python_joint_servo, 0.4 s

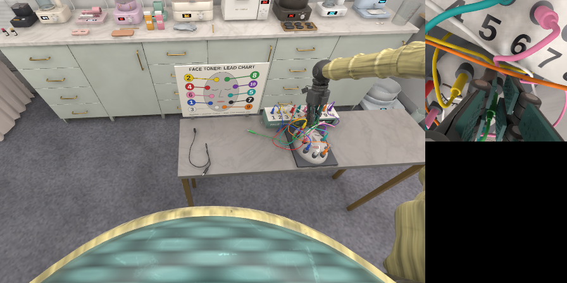R joints 103 39 35 69 122 72 0, 797 -487 91, -32 -7 -94, 24 -97 -1, 11. Torso joints 790. Base. Camera 124 -1 810, 60 0 -80, 0 -100 0
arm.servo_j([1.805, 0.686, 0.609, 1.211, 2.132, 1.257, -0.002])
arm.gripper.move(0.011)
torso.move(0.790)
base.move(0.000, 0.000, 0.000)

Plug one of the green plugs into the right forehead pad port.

arm.servo_j([1.793, 0.684, 0.611, 1.204, 2.132, 1.246, -0.005])
arm.gripper.move(0.006)
